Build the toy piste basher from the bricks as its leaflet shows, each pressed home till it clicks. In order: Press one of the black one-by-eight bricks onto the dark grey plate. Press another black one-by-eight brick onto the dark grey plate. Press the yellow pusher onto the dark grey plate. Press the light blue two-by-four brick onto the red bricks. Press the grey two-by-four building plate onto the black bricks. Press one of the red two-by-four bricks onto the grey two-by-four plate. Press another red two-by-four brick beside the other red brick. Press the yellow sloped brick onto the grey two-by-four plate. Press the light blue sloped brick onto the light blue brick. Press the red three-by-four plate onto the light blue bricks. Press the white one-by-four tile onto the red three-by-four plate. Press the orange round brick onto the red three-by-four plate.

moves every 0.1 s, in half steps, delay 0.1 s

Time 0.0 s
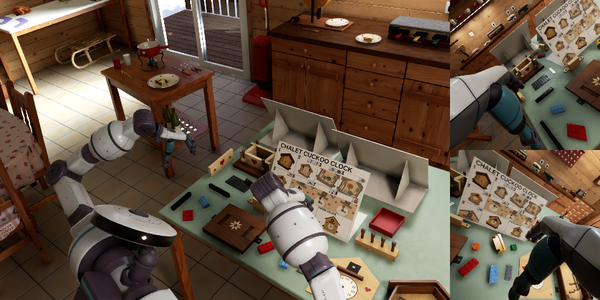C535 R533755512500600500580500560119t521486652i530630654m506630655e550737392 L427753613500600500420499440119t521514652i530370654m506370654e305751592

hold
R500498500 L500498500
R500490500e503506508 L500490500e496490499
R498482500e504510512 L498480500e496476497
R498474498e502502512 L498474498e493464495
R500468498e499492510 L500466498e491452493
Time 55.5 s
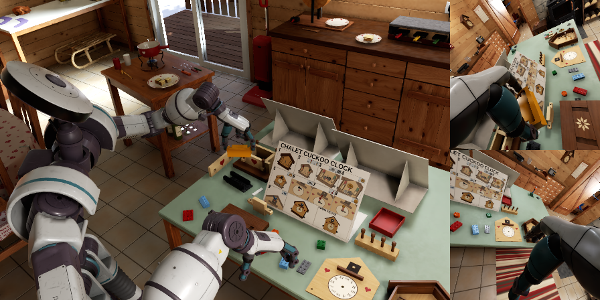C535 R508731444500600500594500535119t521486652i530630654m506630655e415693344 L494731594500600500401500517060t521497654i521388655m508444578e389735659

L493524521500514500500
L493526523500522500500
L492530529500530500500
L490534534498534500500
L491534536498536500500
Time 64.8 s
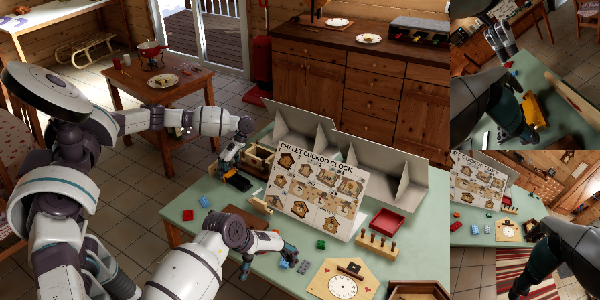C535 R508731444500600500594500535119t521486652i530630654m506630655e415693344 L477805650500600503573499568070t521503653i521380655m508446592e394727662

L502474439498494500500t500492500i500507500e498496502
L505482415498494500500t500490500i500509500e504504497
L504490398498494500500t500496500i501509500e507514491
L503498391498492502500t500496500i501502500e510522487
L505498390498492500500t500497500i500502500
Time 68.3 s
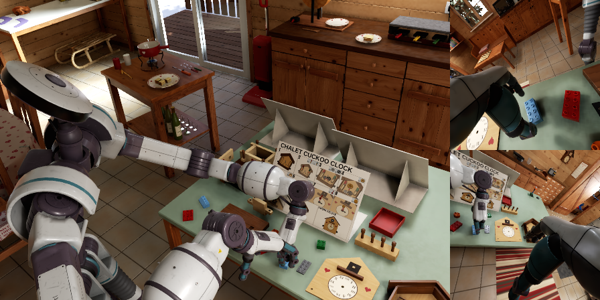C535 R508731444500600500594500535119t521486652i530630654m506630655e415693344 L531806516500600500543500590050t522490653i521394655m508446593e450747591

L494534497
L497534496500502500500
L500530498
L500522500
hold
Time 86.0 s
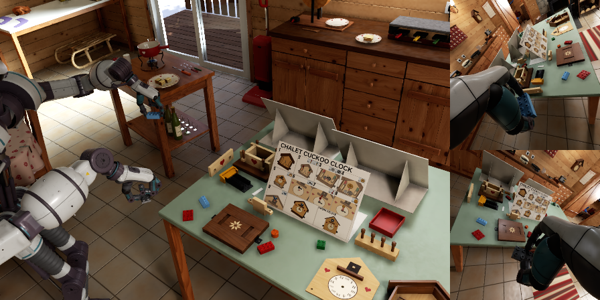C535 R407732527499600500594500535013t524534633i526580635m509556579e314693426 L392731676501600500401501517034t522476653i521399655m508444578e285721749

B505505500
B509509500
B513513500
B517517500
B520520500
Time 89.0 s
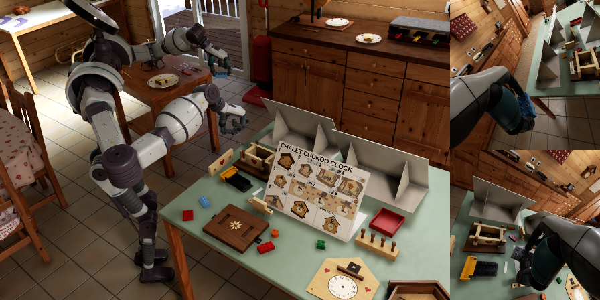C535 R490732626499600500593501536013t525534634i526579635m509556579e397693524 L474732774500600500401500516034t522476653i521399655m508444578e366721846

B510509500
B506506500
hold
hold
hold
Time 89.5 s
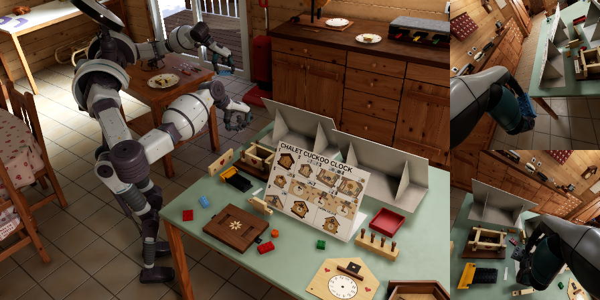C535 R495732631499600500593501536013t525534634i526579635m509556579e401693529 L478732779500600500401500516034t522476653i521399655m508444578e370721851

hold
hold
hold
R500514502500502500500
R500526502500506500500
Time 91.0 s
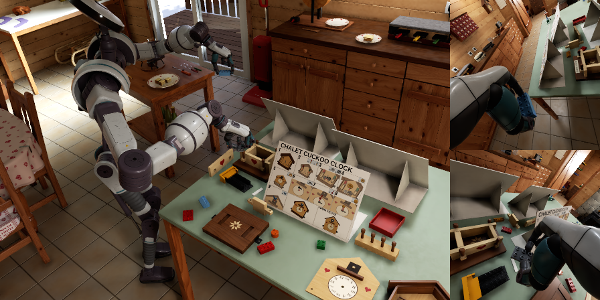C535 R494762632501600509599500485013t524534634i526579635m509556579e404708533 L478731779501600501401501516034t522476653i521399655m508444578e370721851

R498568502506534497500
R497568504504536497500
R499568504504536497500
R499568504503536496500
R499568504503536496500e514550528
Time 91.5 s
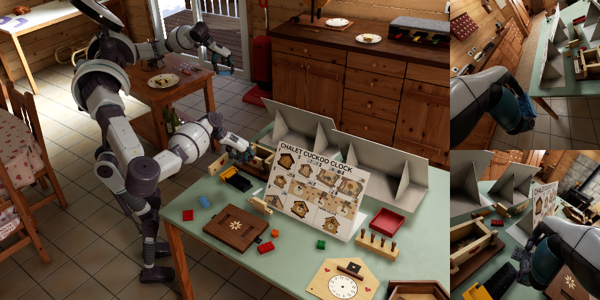C535 R494779633506599513590500457013t524534634i526579635m509556579e406718538 L478731779501600501401501516034t522476653i521399655m508444578e370721851

R497564504503534496500
R499558504501530496500t500506497i501495498
R499552504501528496500
R499546504502522498500
R498542502500516498500
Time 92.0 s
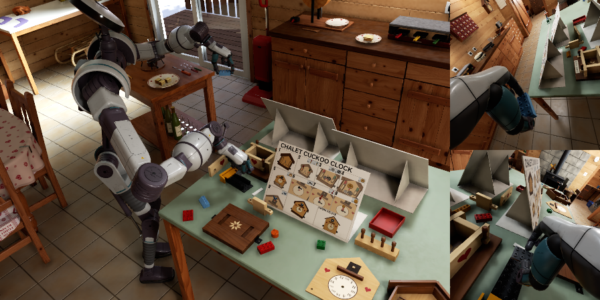C535 R494795634514598514573500432013t524534634i526580635m509556579e409731545 L478731779501600501401501516034t522476653i521399655m508444578e370721851

R500534502500510498500
R498528502
hold
R500504500
hold
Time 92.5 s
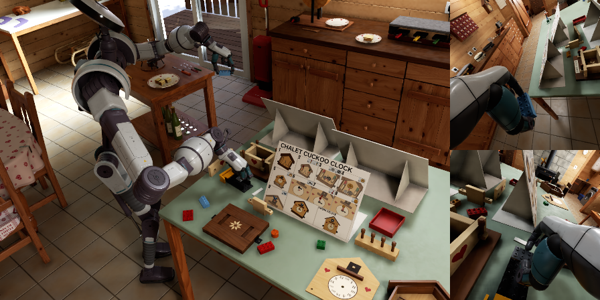C535 R494803635515598513567499426013t524534634i526580635m509556579e408736549 L478732779501600501401501516034t522476653i521399655m508444578e370721851

hold
R502510498e502496500
R501518496
R501522496
R498526500500498500500
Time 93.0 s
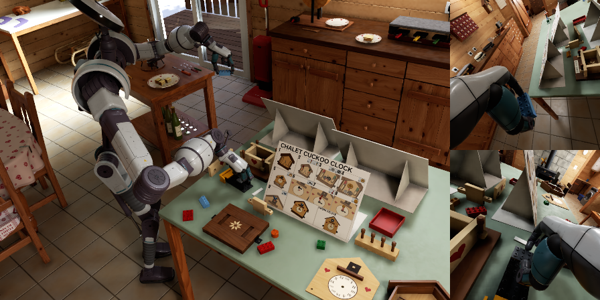C535 R494805634515598513567499426013t524534634i526580635m509556579e409736549 L478731779501600501401501516034t522476653i521399655m508444578e370721851

R500522500
R500516500
R500508500
hold
hold
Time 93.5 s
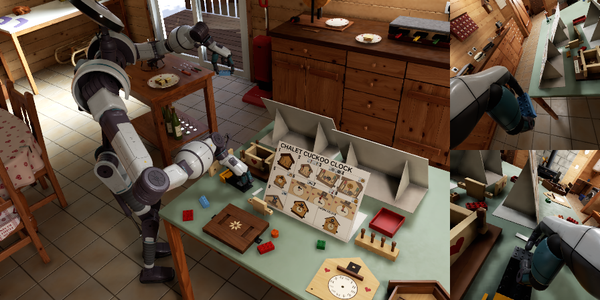C535 R494810634515598513568499427013t524534634i526580635m509556579e408738549 L478731779501600501401501516034t522476653i521399655m508444578e370721851

hold
R498498498
hold
R500500500500502500500
R500504500
R500504500
R500504500
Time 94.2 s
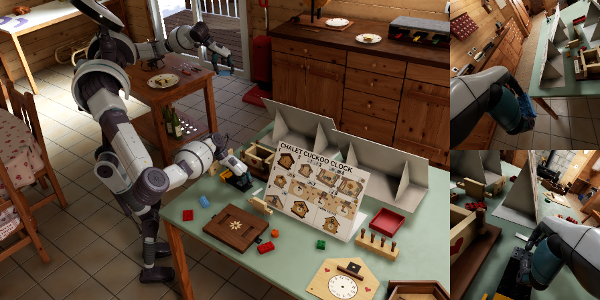C535 R494810634516598513567499426013t524534634i526580635m509556579e408738549 L478731779501600501401501516034t522476653i521399655m508444578e370721851

R500506500
R500508500
R500512500
R500514500
R500514500
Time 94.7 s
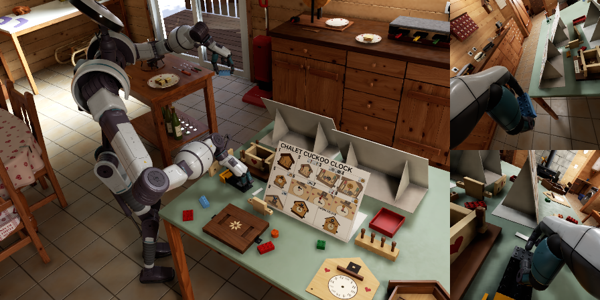C535 R494811634516598513567499426013t524534633i526580635m509556579e407739550 L478731779501600501401501516034t522476653i521399655m508444578e370721851

R502512500
hold
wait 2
R502506500t500504499
R502502500
R502500500
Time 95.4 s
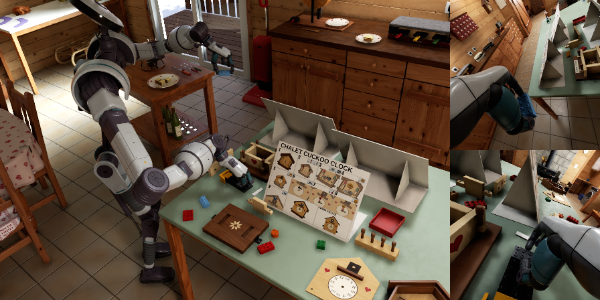C535 R494812634516598513567499426013t524534633i526581635m509556579e407739550 L478732779501600500401500516034t522476653i521399655m508444578e370721851

R500498500
R500496500
hold
hold
hold
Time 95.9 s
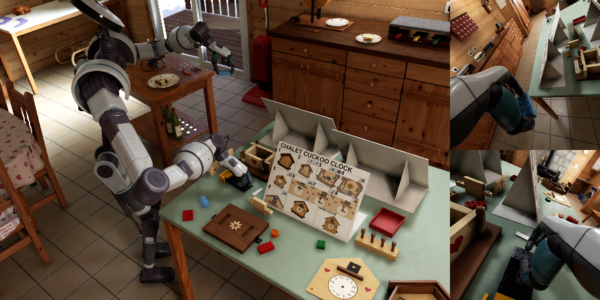C535 R494811634516598513567499426013t524534634i526580635m509556579e407739550 L478731779501600501401501516034t522476653i521399655m508444578e370721851

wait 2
Rt500502499i500498499
Rt500499500i500501500
hold
Ri500501500
Rt500497500i499504500m500499504
Rt500494501i499507500m500499508
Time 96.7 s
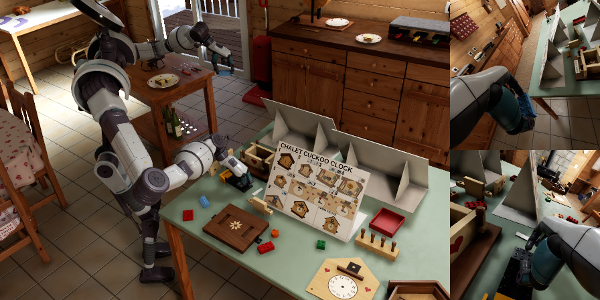C535 R494811634516598513567499426015t524533634i526581635m509556579e407739550 L478731779501600501401501516034t522476653i521399655m508444578e370721851

Rt500495500m500498509
Rt500498500m500500508
Rt500500499m500500506
hold
R500494500
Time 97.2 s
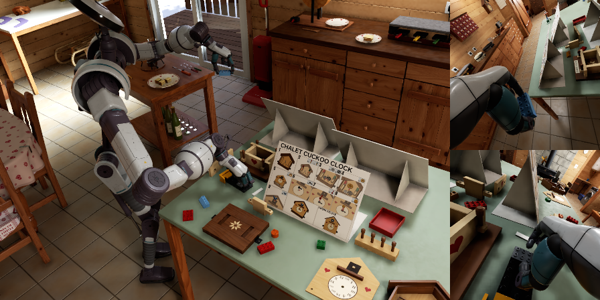C535 R494811634516598513567499426022t524528633i525588635m509554592e407739550 L478731779501600501401501516034t522476653i521399655m508444578e370721851

R500484500
R500472500m500500501e507484493
R500466500 Lt505465490
R500464500
R502468500
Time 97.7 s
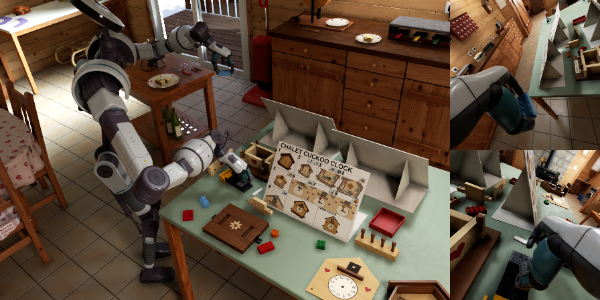C535 R494805634516598513567499426022t524528633i525588635m509554593e408736549 L478731779501600501401501516034t523476653i521399655m508444578e370721851

R500480500
R500494500 Lt502465490
hold
R500500500
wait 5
Rt500500501i500501501 Lt501465490
Rt500495508i498508510
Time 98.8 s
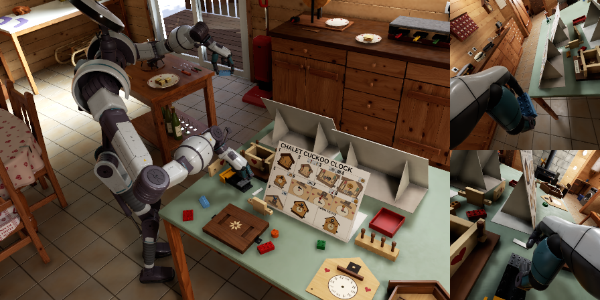C535 R494801634516598513567499426022t524528633i525588635m509554593e409735548 L478731779501600501401501516034t524476653i521399655m508444578e370721851

Rt500482518i496522518
Rt500471518i497534515
Rt499467510i499530506
Rt498476501i501515500
Rt498487499i501506499
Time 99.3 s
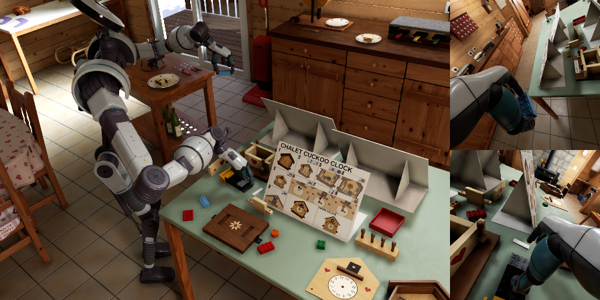C535 R494801634516598513567499426075t523495653i521626654m509554593e409735548 L478731779501600501401501516034t522476653i521399655m508444578e370721851

hold
hold
hold
hold
R500484500t499507502i499492502
R503468506t499510502i499488502
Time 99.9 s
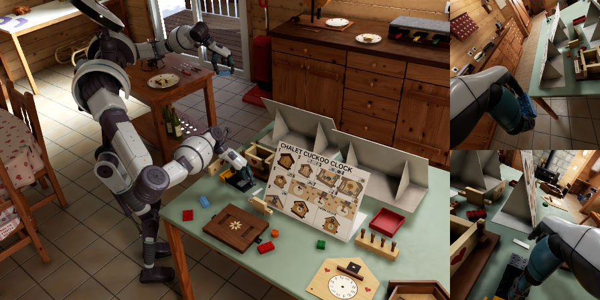C535 R494801634515598513567499426084t522487652i522629653m509554593e409735548 L478732779501600501401500516034t522476653i521399655m508444578e370721851

R515454520t500512501i500487501
R527448537t500511500i500489500e540500527
R540444555t500509499i500490499e556504543
R550444568t500509500i500490500e566510558
R555444575t500509500i500495500
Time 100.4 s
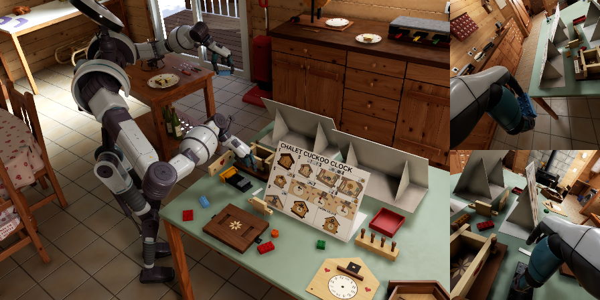C535 R501788643516598513568499426057t521504653i521609654m509554593e416735553 L478731779501600501401501516034t522476653i521399655m508444578e370721851

R558444573t500504500i500496500
R565442564t500503500 Lt501465490
R572440553t500499500i500498500e565486562
R577438536t500504500i500495500m500500498e559476551
R583438519500502500500t500500499i500500501m500501500e552472543
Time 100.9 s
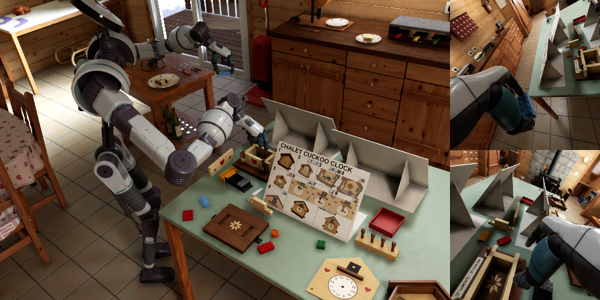C535 R518772660515598513568499426048t521510654i522603654m509554593e434736571 L478731779501600501401500516034t521476653i521399655m508444578e370721851

R587442500498508502500t500500499i500500501e548470544
R591442486497516504500t500501500i500502500m500500501e549466548
R591452474497522506500t500501500e549464550
R590470468495526507500e545468550
R584508466495526505500i500501500e537484553
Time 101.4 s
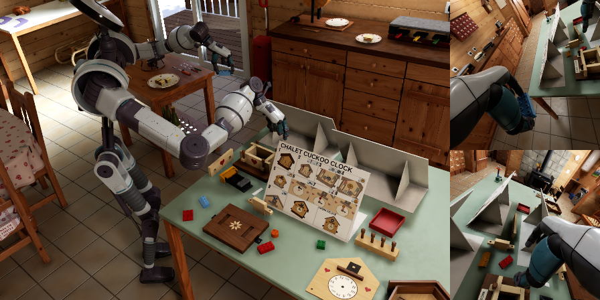C535 R542758658512599509558501418046t521512653i521603655m509554593e448727584 L478732779500600501401500516034t521476653i521399655m508444578e370721851

R573546470495526505500e528500555
R546584480495526507500e515520554
R523600491495526507500e507530554
R506610497495526505500e501536552
R500608500495524505500e499536553
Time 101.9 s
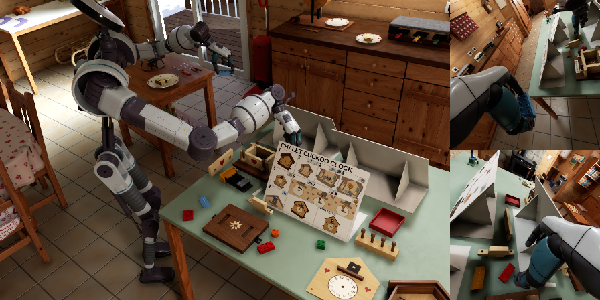C535 R555774652505600503536501407046t522512653i521604655m509554593e455728599 L478732779501600501401500516034t521476653i521399655m508444578e370721851

R498598502497522504500e499532553
R498588500497520506500e501528550
R498574498497516504500e500522542
R498562500498512502500e499518534
R500544502e497512523
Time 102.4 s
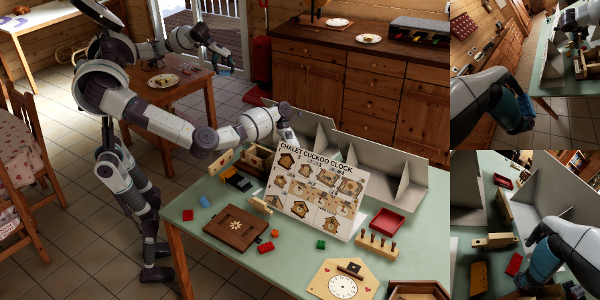C535 R555798652500600500519500402046t522512653i521604655m509554593e455735612 L478732779501600501401500516034t521476653i521399655m508444578e370721851

R498532500500502500500e497510510
R498516498
hold
hold
R500500502
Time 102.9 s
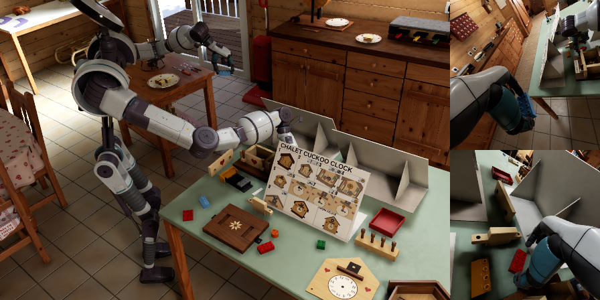C535 R555803652500600500517500401046t522512653i521604655m509554593e455737615 L478731779501600501401501516034t521476653i521399655m508444578e370721851

hold
hold
hold
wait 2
R501512496
R501524492
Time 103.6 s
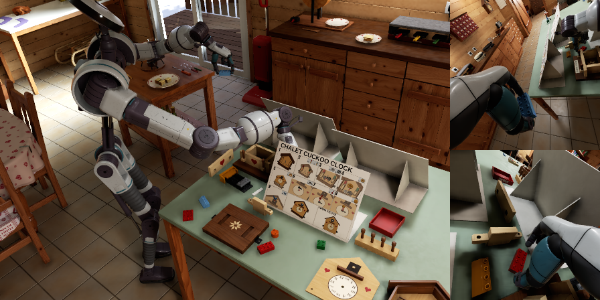C535 R555803652500600500517500401046t522512653i521604655m509554593e455737615 L478731779501600501401501516034t521476653i521399655m508444578e370721851

R499536492
R499536494498502500500
R500530498
R500522500500500498500
R498512500
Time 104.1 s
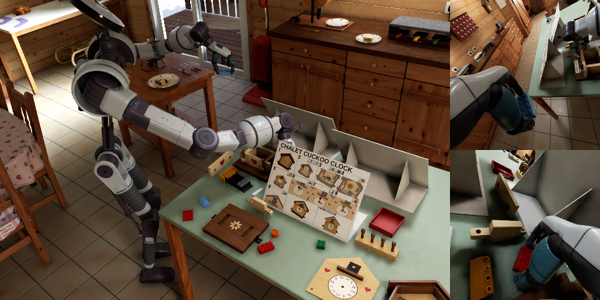C535 R555812651499600500516500401046t522512653i521604655m509554593e454740618 L478732779501600501401500516034t521476653i521399655m508444578e370721851

hold
hold
Rt500503501i500499500
Rt500506501i500495500 Lt504465491
Rt500506500
Ri500495500
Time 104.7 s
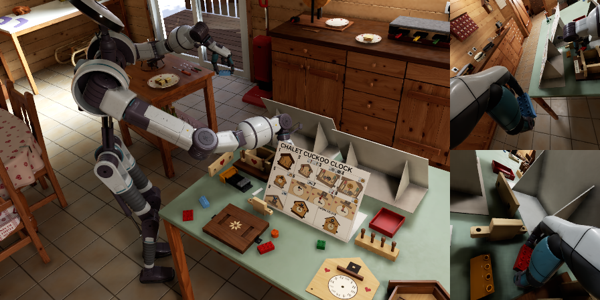C535 R555812651500600500516500401045t522513654i522602655m509554593e453740618 L478732779501600501401501516034t521476653i521399655m508444578e370721851

Ri500495500
Rt500504500i500495500
Rt500506500i501493500m500500499
Rt501521497i502481497m500500496
Rt502534493i504468493
Rt503537492i505466492m500500496
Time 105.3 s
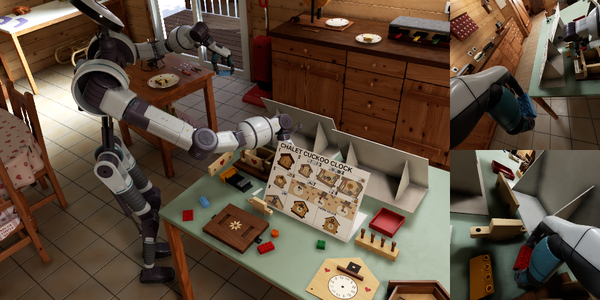C535 R555812651500600500516500401037t522518653i521596655m509554590e453740618 L478732779501600501401500516034t522476653i521399655m508444578e370721851

Rt503539491i506463491m500500496
Ri506463490m500500496
Rm500500496
Rm500500496
hold
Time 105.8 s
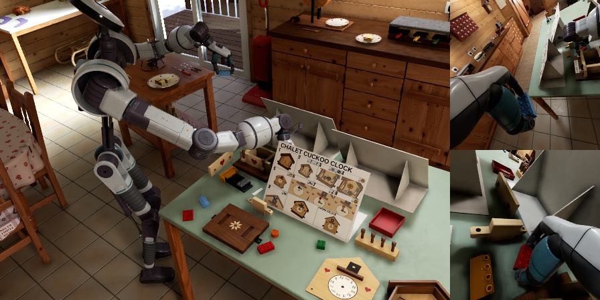C535 R555812651500600500516500401036t521519653i522596655m509554584e453740618 L478731779501600501401501516034t522476653i521399655m508444578e370721851

R500500500m500500496
R500488500500498500500
R502474500500496500500
R502460500500488500500m500501498
R500454500500478502500
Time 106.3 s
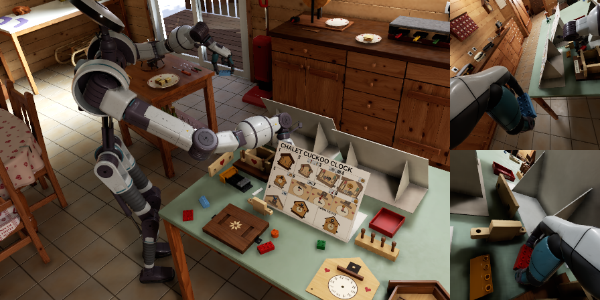C535 R555809651501600500518500402036t521519653i522596655m509555580e453739614 L478731779501600500401501516034t522476653i521399655m508444578e370721851

R496446501500470502500e499480448
R494436503500466502500e498474440
R489434506500464500500e494476438
R481438511502464502500e490480441
R472442516502464502500e488482441
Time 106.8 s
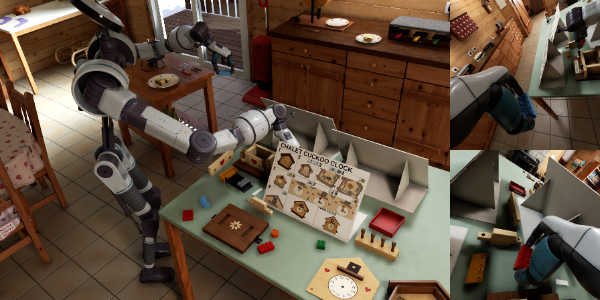C535 R554795652500600499543499410036t521519653i522596655m509555578e452735603 L478731779501600500401501516034t522476653i521399655m508444578e370721851

R464446519502464502500
R457456524502464502500
R451464527502464502500
R445474528500464502500
R441480528500464502500
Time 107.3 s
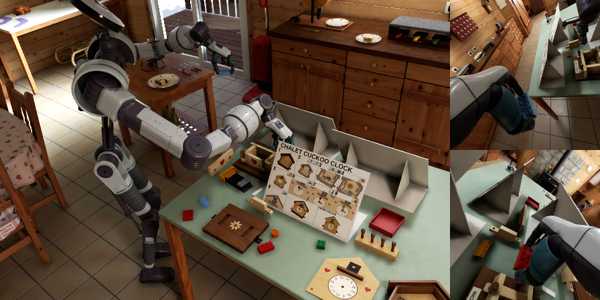C535 R542781658500600500573500432036t521519653i522596655m509555578e447731586 L478731779501600500401501516034t522476653i521399655m508444578e370721851

R441484528502464502500e480490456
R439486524502464502500e478488455
R438486518502464502500e474488453
R435488511500464502500e471488449
R433486499501464504500
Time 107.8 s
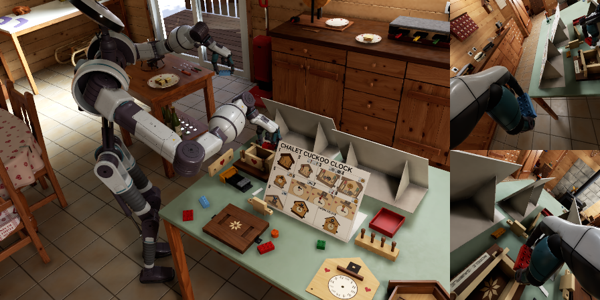C535 R527777664500600499590500457036t521519653i522596655m509555578e442729576 L478731779501600500401501516034t522476653i521399655m508444578e370721851

R434486489503464504500
R439484480502464502500
R442486472502464502500
R445486463502464502500t505538491
R450488456500464502500e441456425
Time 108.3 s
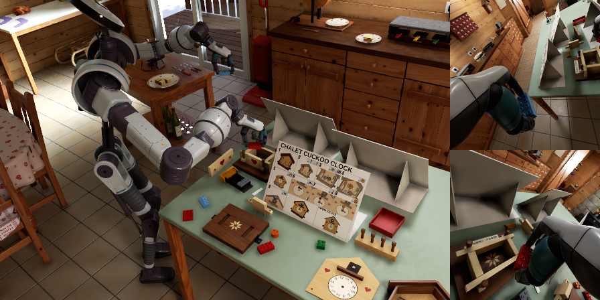C535 R508773659500600499600500493036t521519653i522596655m509555578e428722555 L478731779501600500401501516034t522476653i521399655m508444578e370721851

R451492454501464504500e440452427
R453494452503464504500e434452430
R455506450502464502500e431456435
R457516451502464502500
R462534457502464502500
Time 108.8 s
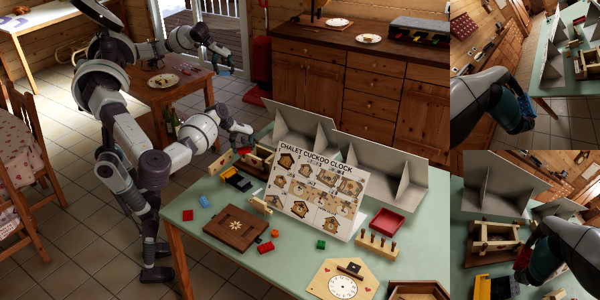C535 R497772648500600498597501523036t523519653i522596655m509555578e415713541 L478732779501600500401501516034t522476653i521399655m508444578e370721851

R469546464502464502500
R480558474500466502500
R490562483500466502500
R495562491502468502500
R497556496502472500500
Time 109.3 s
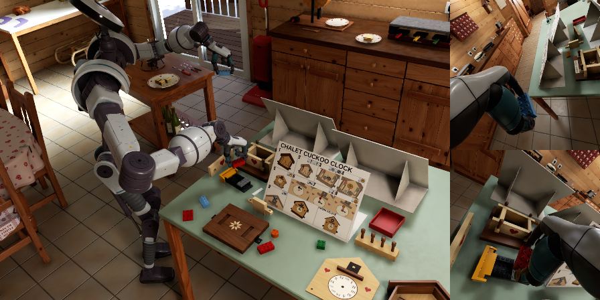C535 R489786640500600498583502556036t523519653i522596655m509555578e403708533 L478732779501600500401501516034t522476653i521399655m508444578e370721851

R500548498502478500500
R500540498500484502500
R500532498500492500500
R500528500
hold
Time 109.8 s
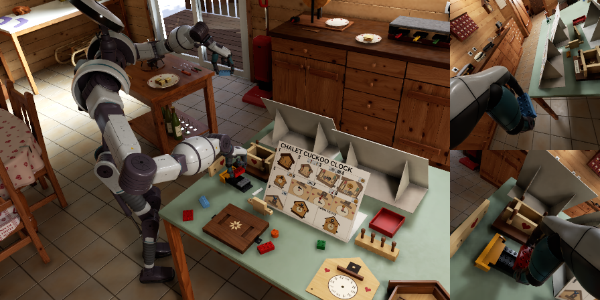C535 R489797640500600498573501568036t523519653i522596655m509555578e404711534 L478731779501600501401501516034t522476653i521399655m508444578e370721851

R500504500
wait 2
Lt502465490
hold
R500504502500498502500
R501512508
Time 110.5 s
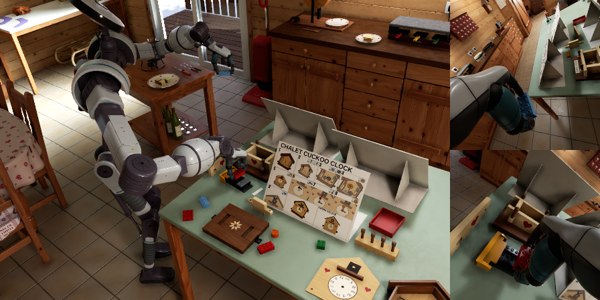C535 R489798640500600498573501568036t523519653i522596655m509555578e404711534 L478731779501600501401501516034t521476653i521399655m508444578e370721851

R503520508500496500500
R501526504t502538491e509506507
R500524502
R500516502
R500510500500498500500
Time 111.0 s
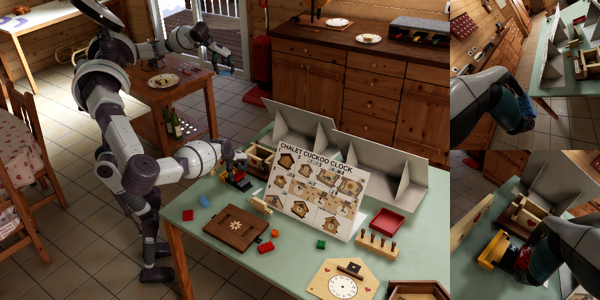C535 R489803641500600498572502569036t522519653i522596655m509555578e406713535 L478732779501600501401500516034t521476653i521399655m508444578e370721851

hold
R500502500
hold
hold
R500500500500502500500
R500500498500504500500
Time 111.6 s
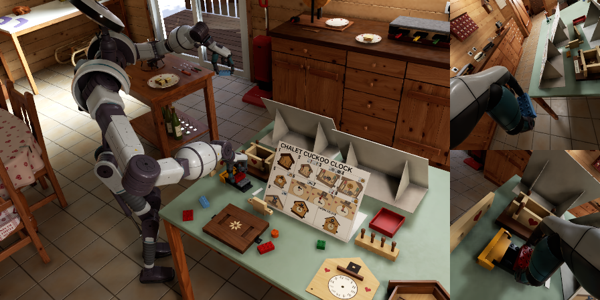C535 R489804641500600498572502570036t522519653i522596655m509555578e406714536 L478731779501600501401501516034t521476653i521399655m508444578e370721851

hold
R500502500
hold
R500504500
R500506500
